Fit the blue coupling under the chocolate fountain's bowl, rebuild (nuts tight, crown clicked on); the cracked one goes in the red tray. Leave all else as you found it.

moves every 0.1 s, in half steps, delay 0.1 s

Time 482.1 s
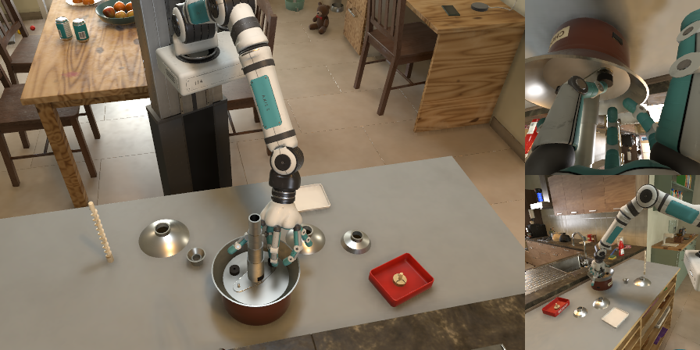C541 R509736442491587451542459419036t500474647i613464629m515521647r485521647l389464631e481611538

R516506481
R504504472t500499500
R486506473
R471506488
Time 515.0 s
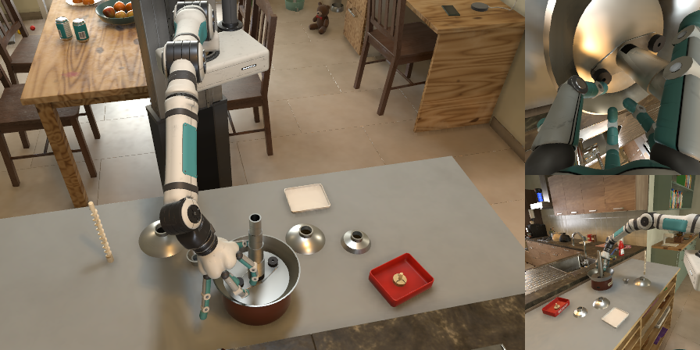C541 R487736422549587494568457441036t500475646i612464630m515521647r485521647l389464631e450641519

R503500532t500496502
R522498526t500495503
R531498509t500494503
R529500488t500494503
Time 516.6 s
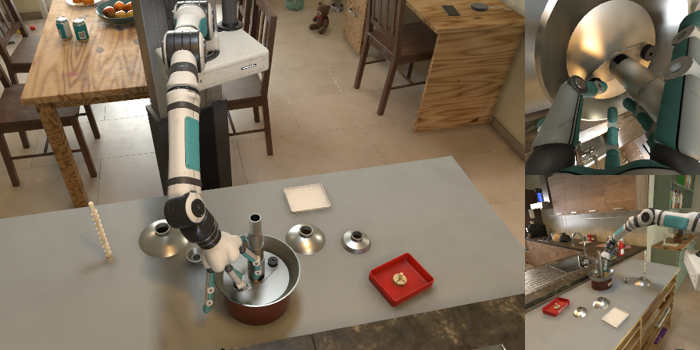C541 R489736426549587494568457441037t500472647i612464630m515521647r485521647l389464631e452636520

R482512476
R471512492t500497502
R473510510t500496502
R482504527
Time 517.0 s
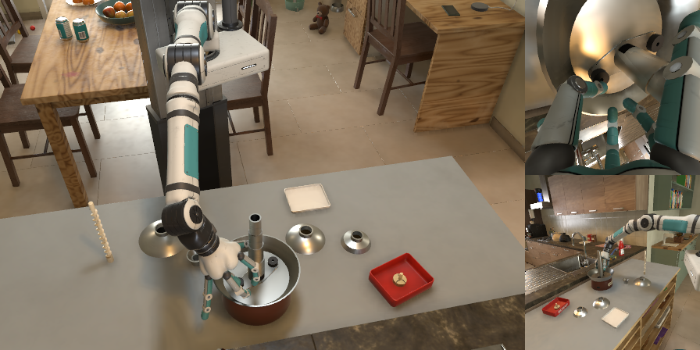C541 R487736422549587495568458440035t500475646i612464630m515521647r485521647l389464631e451643519

R499502532
R520500528t500490504
R531500511
R529502490t500491503
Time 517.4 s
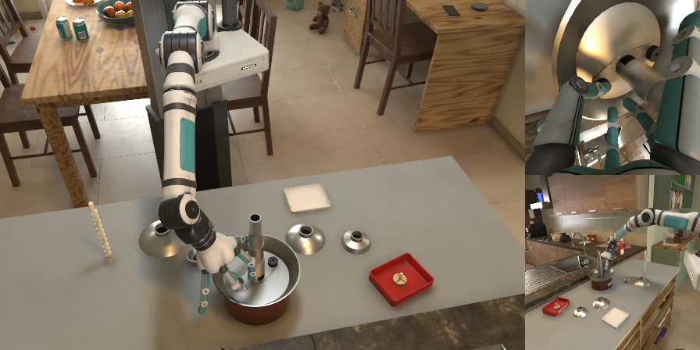C541 R487736426549587494568457441035t500476646i612464630m515521647r485521647l389464631e450634521

R516506479
R500510472
R484514475t500498501
R469512489
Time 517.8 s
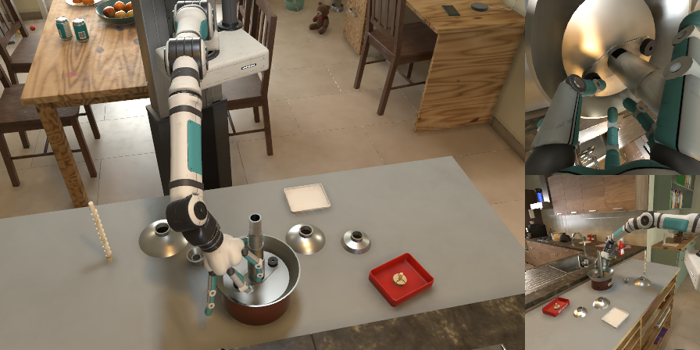C541 R490736423549587495568458440038t500470648i612464630m515521647r485521647l389464631e452641520

R471510510t500497502
R482504527
R501502532
R520500528t500491504
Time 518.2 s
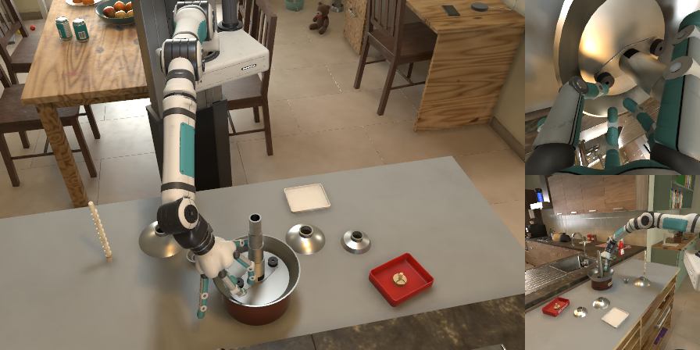C541 R485737424550587494568457441034t500477646i612464630m515521647r485521647l389464631e450638520

R529502510t500491503
R529504490t500491503
R518506477
R500510472
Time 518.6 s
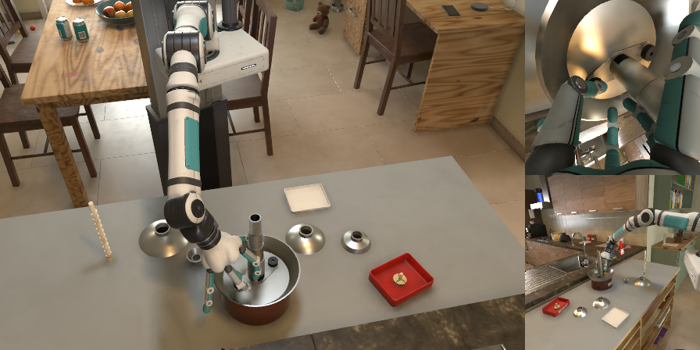C541 R489736425549587494568457441037t500472647i612464630m515521647r485521647l389464631e452636520

R484512477t500497501
R471512490t500497501
R473510510t500497501
R482506527
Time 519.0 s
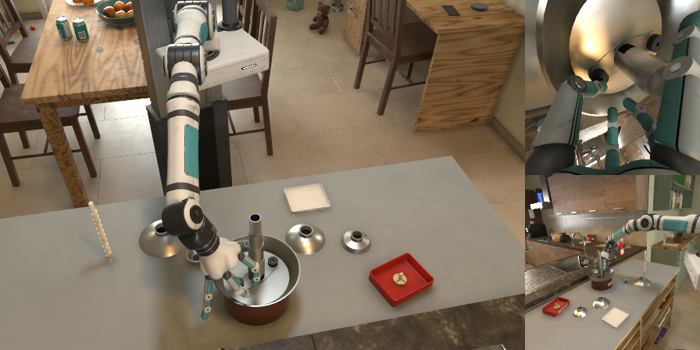C541 R487737422549587495568458440036t500475646i612464630m515521647r485521647l389464631e451643519

R499502532t500492503
R520500528
R531500511t500491504
R529502490
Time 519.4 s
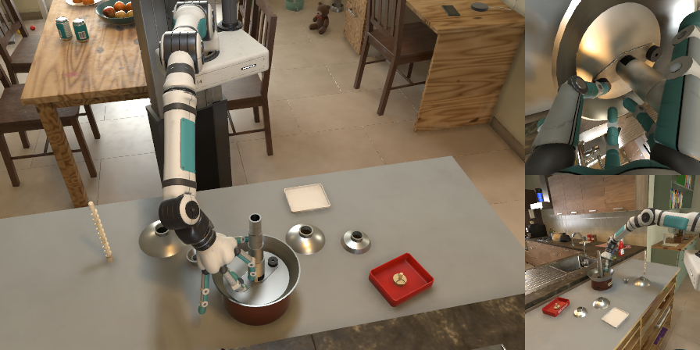C541 R487737426549587494568457441035t500475646i612464630m515521647r485521647l389464631e450635521

R516506477
R498510472
R482512476
R471512492t500497502
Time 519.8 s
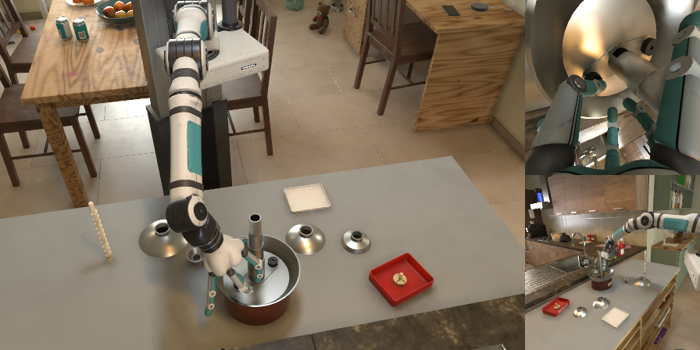C541 R490736423549587495568458440038t500471647i612464630m515521647r485521647l389464631e452641520

R473510510t500496502
R482506527
R499502532t500492503
R520500528t500491503
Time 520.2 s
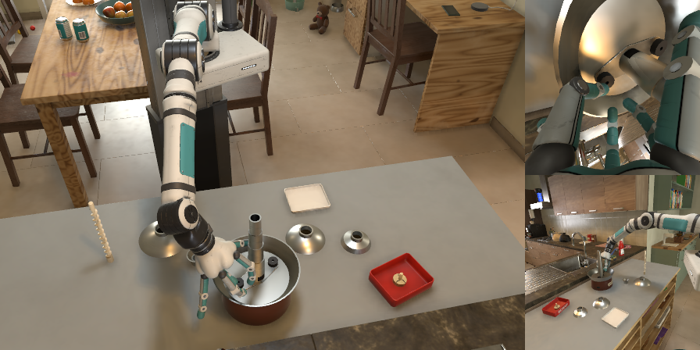C541 R485737424550587494568457441034t500478646i612464630m515521647r485521647l389464631e450638520

R531502511t500491503
R531504490t500491503
R518506479t500493502
R500510472
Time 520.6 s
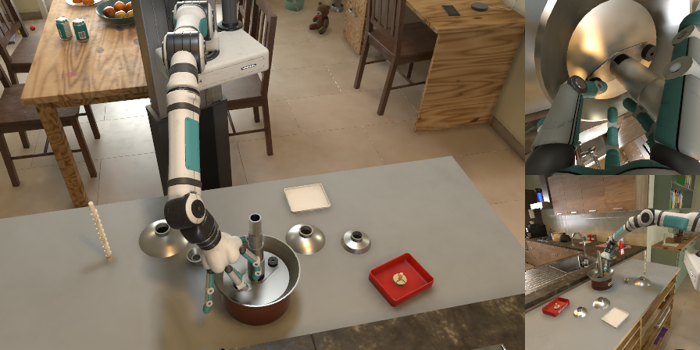C541 R489736425549587494568457441037t500472647i612464630m515521647r485521647l389464631e452637520

R484508471t500497501
R472498478t500498501
R475492490t500498501
R484490499
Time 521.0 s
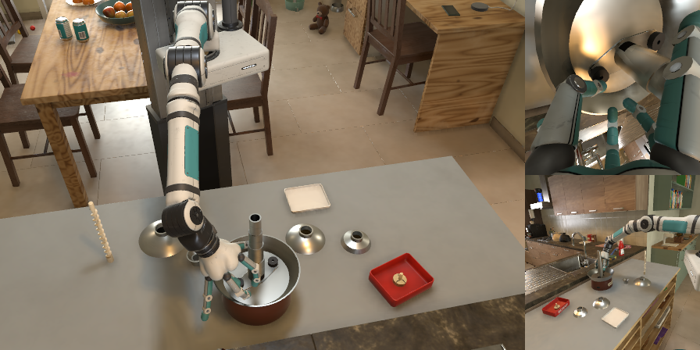C541 R487736421549587495568458440038t500471647i612464630m515521647r485521647l389464631e451645519

Rt500502500
R500496502t500504499
hold
hold
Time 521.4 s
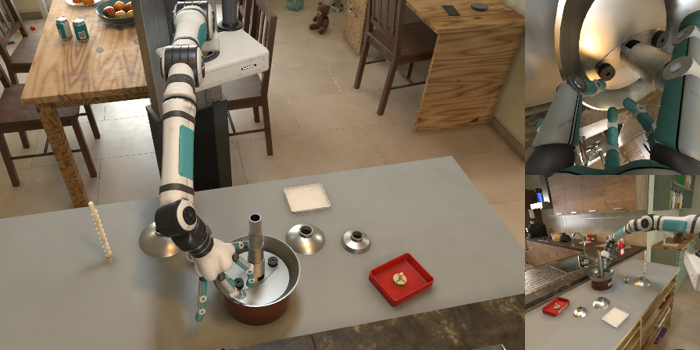C541 R485735420550587494568457441038t500471648i612464630m515521647r485521647l389464631e450644519

R503498516
R506500529500498500500
R506500531
R506502525
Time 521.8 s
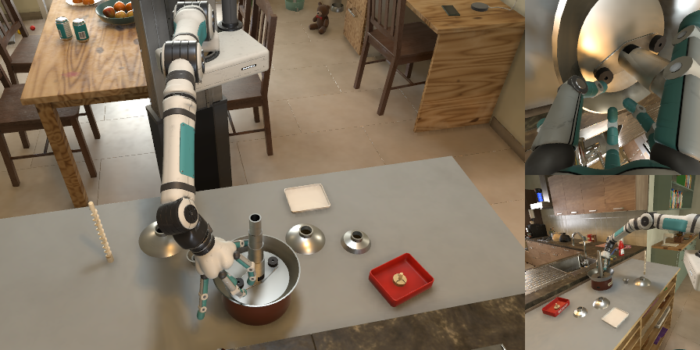C541 R486736423550587494568457441036t500473647i612464630m515521647r485521647l389464631e450640520

R512504521
R519508516
R522506500
R519504483
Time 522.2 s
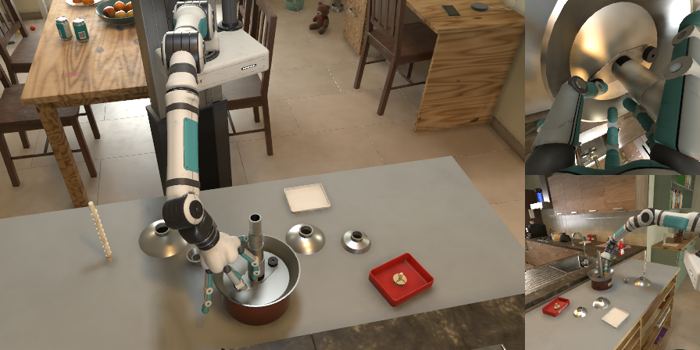C541 R489737426550587494569457441035t500475646i612464630m515521647r485521647l389464631e451635521

R508506473
R492508473
R477508486
R470506504
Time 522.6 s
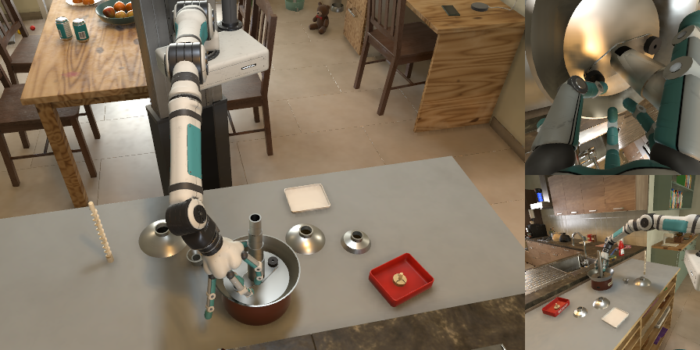C541 R490737422549587495569458441035t500475646i612464630m515521647r485521647l389464631e452644519

R476500522t500496502
R491498533t500493503
R512498531t500492503
R527500518t500492503
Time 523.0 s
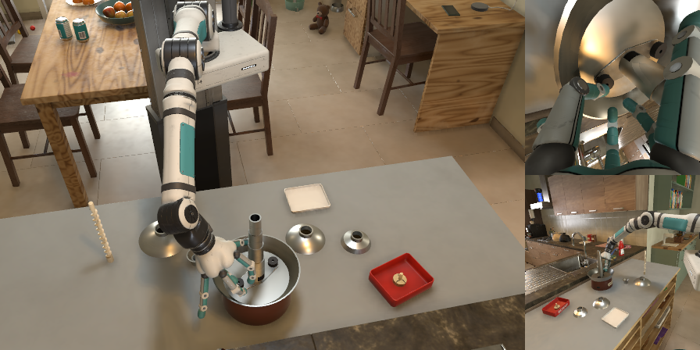C541 R486737424550587494569457441033t500479645i612464630m515521647r485521647l389464631e450638520

R530502500t500493503
R523502484t500493503
R508506475
R492510471t500497501
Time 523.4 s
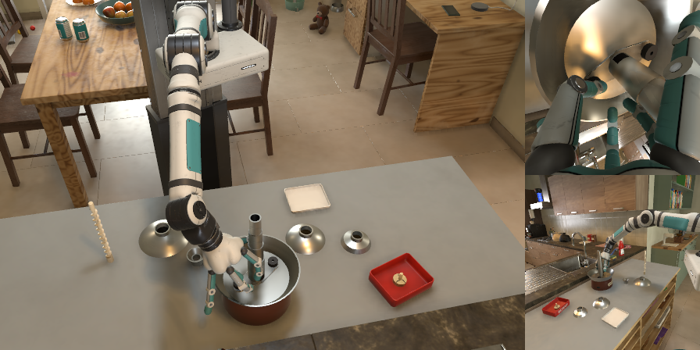C541 R490736425549587495569457441037t500472647i612464630m515521647r485521647l389464631e452638520

R477512484t500498501
R470512502t500498501
R476506518
R489502531
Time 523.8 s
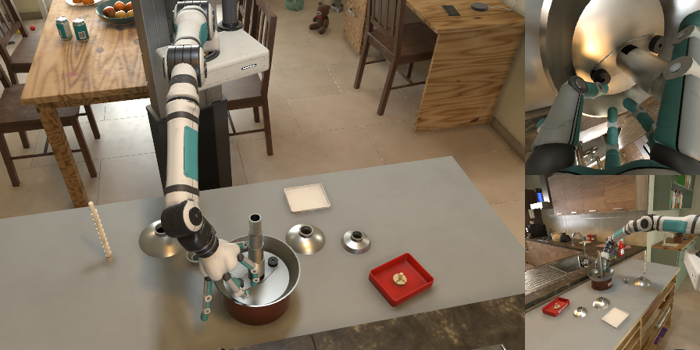C541 R487737422549587495569458441034t500477645i612464630m515521647r485521647l389464631e450643519

R509500533t500491504
R526500522
R530502500t500491504
R526504482t500492503
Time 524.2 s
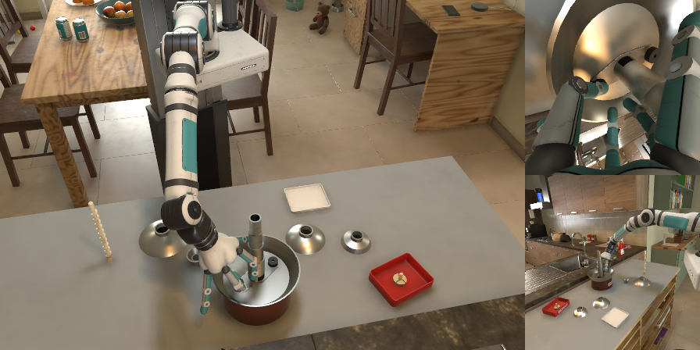C541 R487737426549587494569457441035t500476646i612464630m515521647r485521647l389464631e451635520

R508508475
R492512473t500496501
R477512484
R470512500t500497501
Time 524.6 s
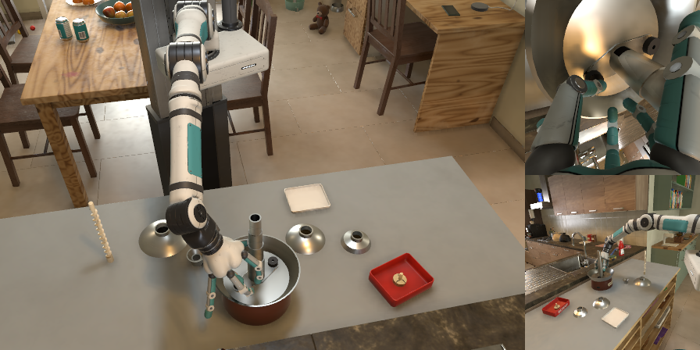C541 R490736423549587495569458441038t500471648i612464630m515521647r485521647l389464631e452644519

R476508518
R488504531
R508502531
R524502520t500491504
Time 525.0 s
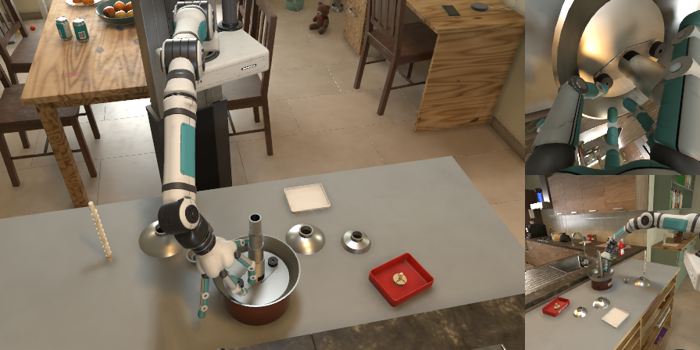C541 R486737424550587494569457441034t500477645i612464630m515521647r485521647l389464631e450638520

R532502501
R525504484t500492503
R510508475
R492510471498500498500
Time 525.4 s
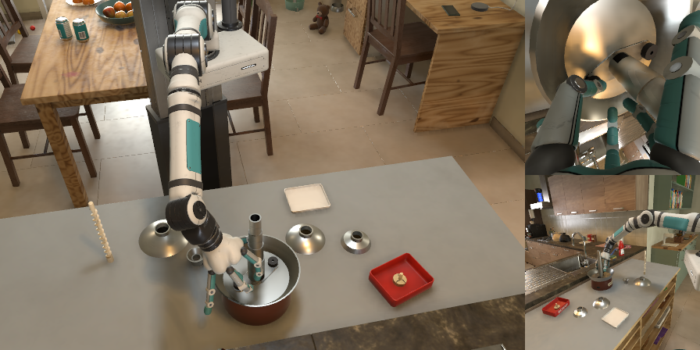C541 R490736425549587495569458441038t500470648i612464630m515521647r485521647l388464631e452638520

R478504476t500498501
R471496484t500499501
R479492492
Rt500500501
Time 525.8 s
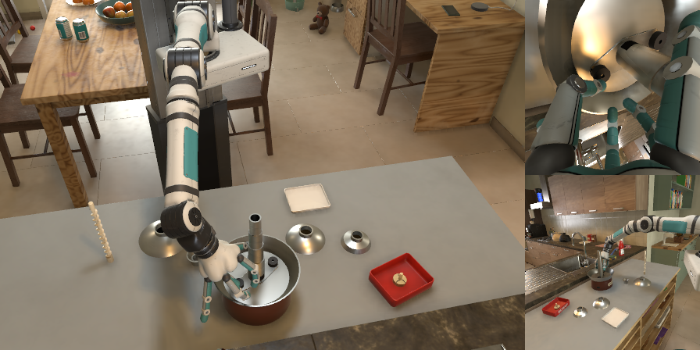C541 R487736420549587495569457441038t500470648i612464630m515521647r485521647l388464630e450646519

R498494504t500503499
Rt500504498
R500498504500500502500t500505498m499499500r501499500
R499498512502498506500
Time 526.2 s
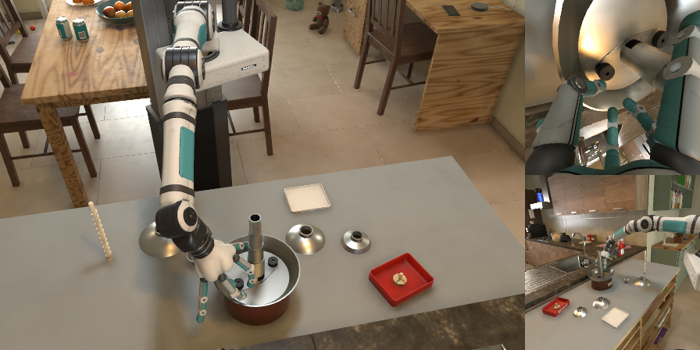C541 R486736420550587494569457441038t500471648i612464630m515521647r485521647l388464630e450645519

R498496520505496512500l498499498
R496498528508496521500
R495506532508496525500
R496514528506496521500l500500499
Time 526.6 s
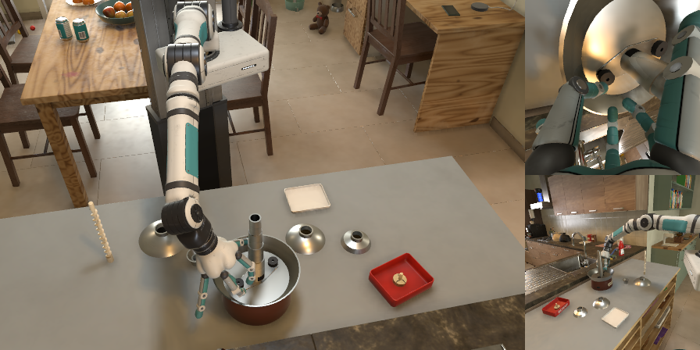C541 R485736423542591499573465441034t500475647i612464630m515520647r485520647l388464630e452642519

R496520522507498515500
R497526514
R500524506502496502500t500501500i501499499m499499500r501499500
R500516502500484498500t500503499i500499500m498497499r502497499l497499497
